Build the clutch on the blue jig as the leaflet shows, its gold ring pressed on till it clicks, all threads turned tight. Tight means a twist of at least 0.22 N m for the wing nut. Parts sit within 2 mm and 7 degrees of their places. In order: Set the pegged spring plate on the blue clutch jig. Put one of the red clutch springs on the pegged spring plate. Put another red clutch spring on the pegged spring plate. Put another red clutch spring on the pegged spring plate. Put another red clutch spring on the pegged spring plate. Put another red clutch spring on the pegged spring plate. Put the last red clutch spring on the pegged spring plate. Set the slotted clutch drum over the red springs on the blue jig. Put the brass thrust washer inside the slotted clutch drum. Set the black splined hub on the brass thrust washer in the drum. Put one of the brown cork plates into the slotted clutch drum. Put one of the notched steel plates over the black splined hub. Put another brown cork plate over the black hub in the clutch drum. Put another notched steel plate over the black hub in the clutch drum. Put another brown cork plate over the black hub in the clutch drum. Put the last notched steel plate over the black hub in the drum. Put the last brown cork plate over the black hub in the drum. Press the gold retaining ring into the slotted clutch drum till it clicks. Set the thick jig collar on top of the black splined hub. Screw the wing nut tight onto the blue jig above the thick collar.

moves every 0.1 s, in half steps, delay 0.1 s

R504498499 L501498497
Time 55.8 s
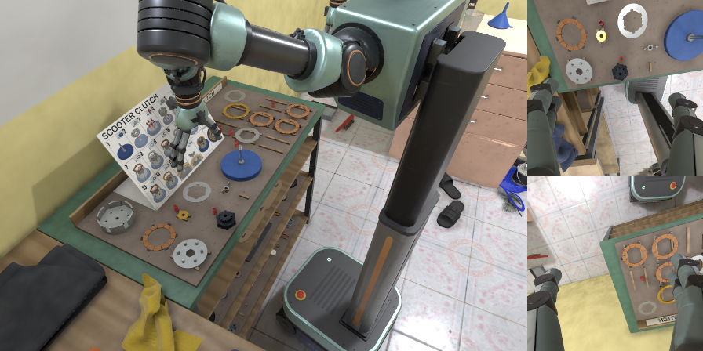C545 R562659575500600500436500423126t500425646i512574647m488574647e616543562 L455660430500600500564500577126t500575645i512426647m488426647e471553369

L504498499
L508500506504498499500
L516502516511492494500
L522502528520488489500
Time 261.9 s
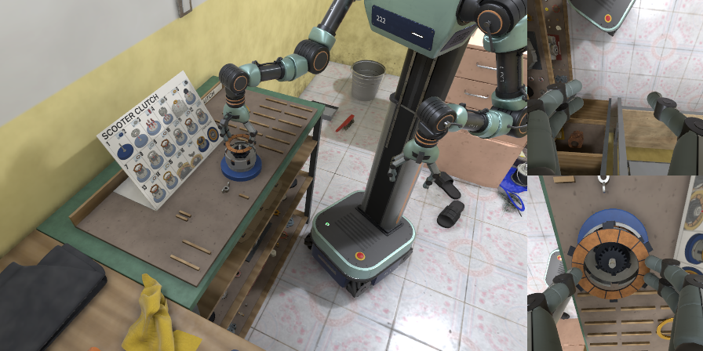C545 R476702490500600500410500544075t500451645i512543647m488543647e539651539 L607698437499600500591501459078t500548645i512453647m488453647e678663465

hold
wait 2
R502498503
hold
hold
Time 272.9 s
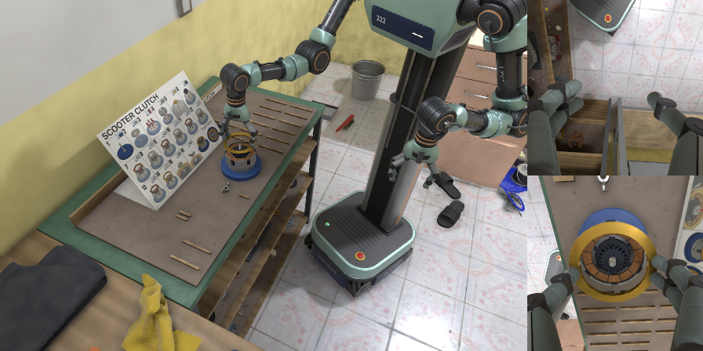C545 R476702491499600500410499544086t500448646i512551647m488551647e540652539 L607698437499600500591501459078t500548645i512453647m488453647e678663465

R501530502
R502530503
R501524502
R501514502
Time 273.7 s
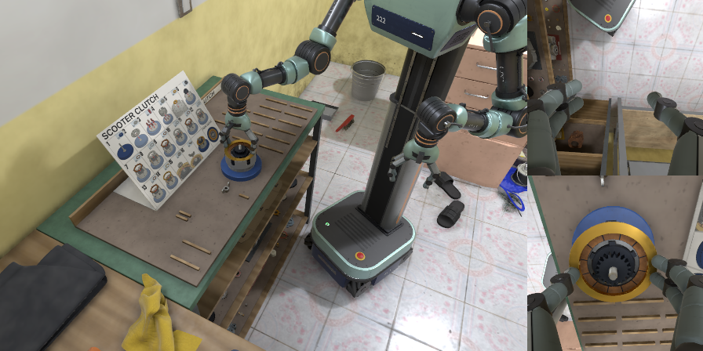C545 R477710490499600500410499544086t500448646i512551647m488551647e540652539 L607698437499600500591501459078t500548645i512453647m488453647e678663465

R501500502
R502504503
R503506505
R503510505
R506514506
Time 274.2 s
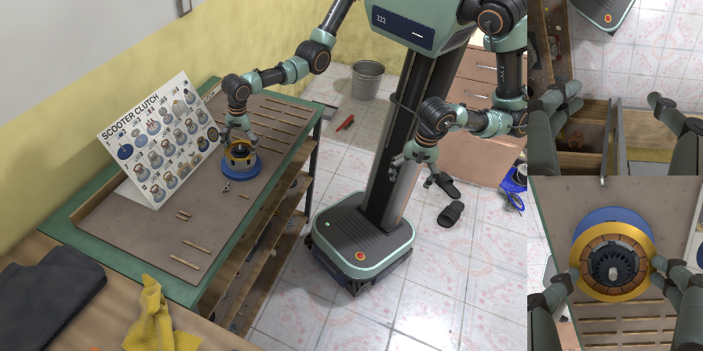C545 R477710490499600500410499544086t500448646i512551647m488551647e540652539 L607698437499600500591501459078t500548645i512453647m488453647e678662465

R507520507
R508524509
R508528509
R509532511
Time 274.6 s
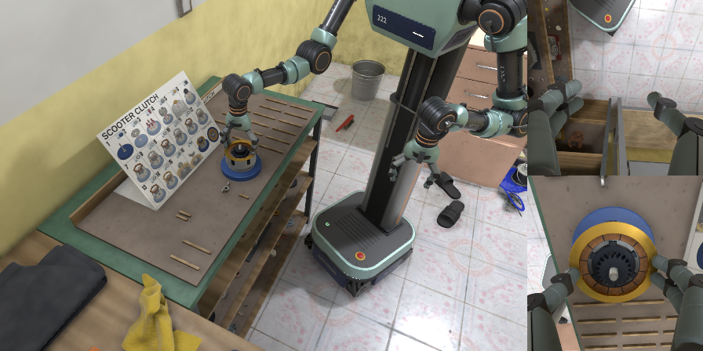C545 R477710490498600499410498544086t500448646i512552646m488551646e541652540 L607698437499600500591501459078t500548645i512453647m488453647e678663465

R511534512
R512538514
R513542515
R513546515
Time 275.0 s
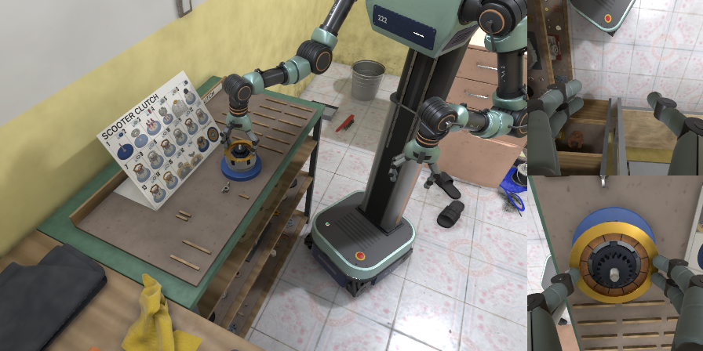C545 R477711490497600499410498544086t500449645i512552646m488552646e541653540 L607698437499600500591501459078t500548645i512453647m488453647e678663465

R497502502500500500500
R498500504502500496500
hold
hold
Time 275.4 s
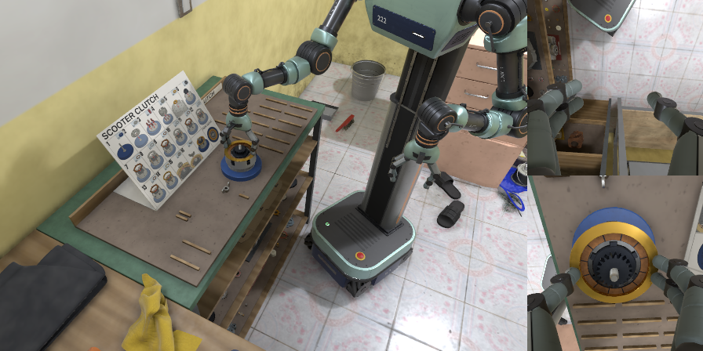C545 R477710490499600499410499544086t500448646i512551646m488551646e541652540 L607698437499600500591501459078t500548645i512453647m488453647e678663465

R502502503
R502502503500500500500
hold
R502500503502500499500
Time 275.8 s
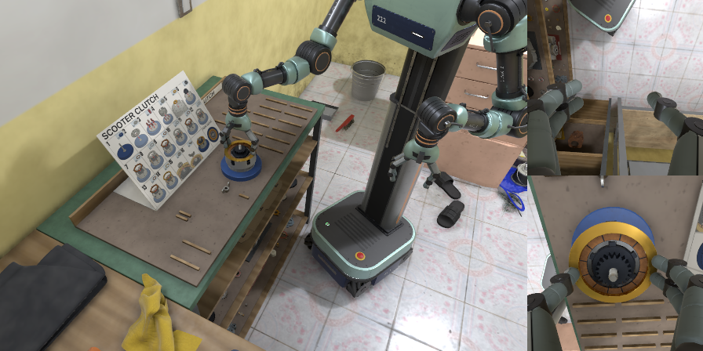C545 R477710490498600499410499544086t500448646i512551646m488551646e541652540 L607698437499600500591501459078t500548645i512453647m488453647e678663465

R502496503 L501500502
R502494503502500499500
R502492503
hold
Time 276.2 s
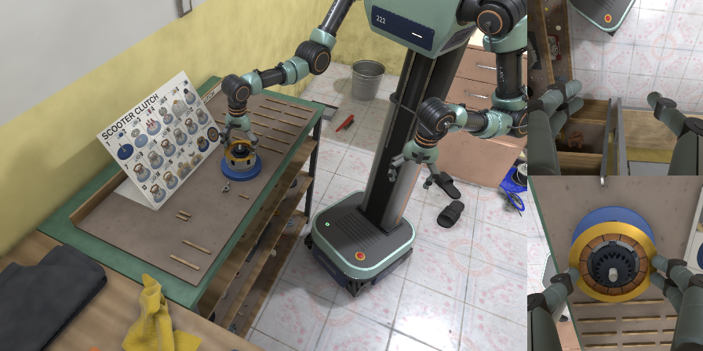C545 R477710490499600501410499544086t500448646i512551646m488551646e540652539 L607698437500600500591501459078t500548645i512453647m488453647e678663465

hold
R502496503
hold
hold
R502496503
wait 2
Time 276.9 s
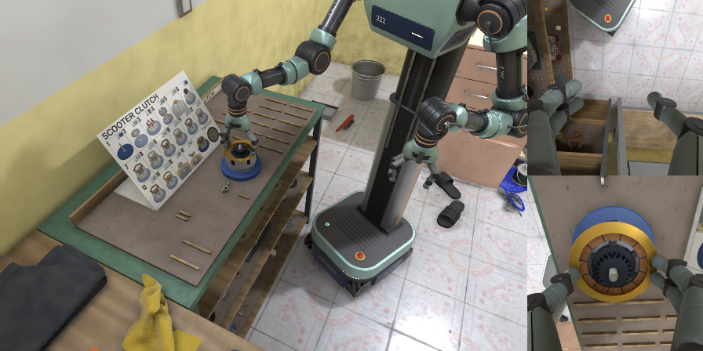C545 R477710490499600500410499544086t500448646i512551647m488551647e540652539 L607698437499600500591501459078t500548645i512453647m488453647e678662465

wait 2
R502498503
R502496503t500512500i500491501m500491501
R502492503t500504500i500497500m500497500
Rt500497500i500503500m500503500
Rt500495500i500504500m500505500
R502496503i500505500
Rm500503500
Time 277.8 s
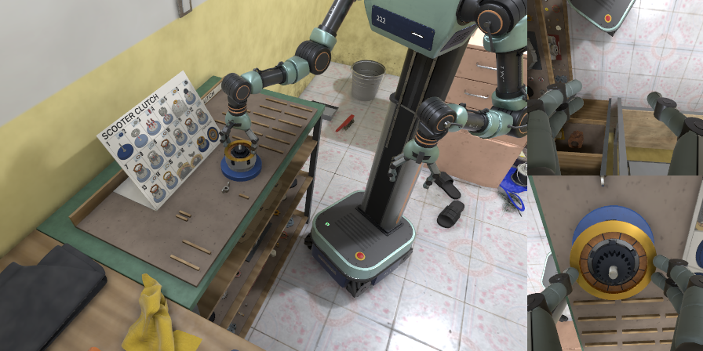C545 R477709491499600501410499544093t500444646i512554647m488555647e541652539 L607698437499600500591501459078t500548645i512453647m488453647e678662465

hold
hold
R501496502
R502494503
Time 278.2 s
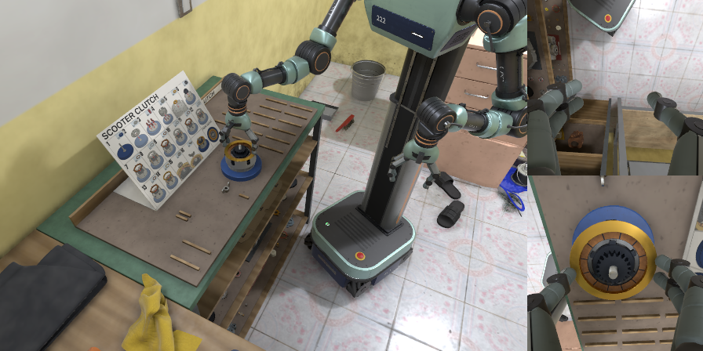C545 R477709491499600501410499544095t500443646i512555647m488555647e540652539 L607698437499600500591501459078t500548645i512453647m488453647e678663465

R502494503
hold
hold
R501492502
R501486504
